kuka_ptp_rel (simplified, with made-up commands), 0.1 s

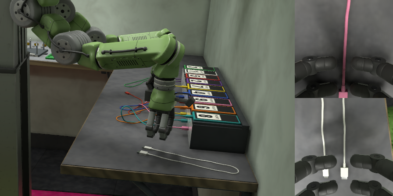R joints 30 -36 81 58 134 129 -143, 385 -373 68, 0 1 -100, -41 -91 -1, 15, tips 18 -16 130, 18 16 131, -18 16 130, -18 -16 131. L joints 7 -10 46 62 138 123 97, 486 247 -3, 0 -1 -100, -84 55 0, 15, tips 19 15 130, 18 -16 130, -18 -15 130, -18 16 130. Torso joints 748. Base. Camera 190 -1385 523, 14 94 -31, 99 -12 8

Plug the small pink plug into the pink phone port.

R: GRIP(15.3)
L: GRIP(10.2)
L: SET_thumb({thumb_x 0.0, thumb_y -4.0, thumb_z 0.0})
L: SET_index({index_x 0.0, index_y 5.3, index_z -0.2})
L: SET_middle({middle_x 0.0, middle_y 5.7, middle_z -0.1})
L: SET_ring({ring_x 0.0, ring_y -4.5, ring_z -0.5})
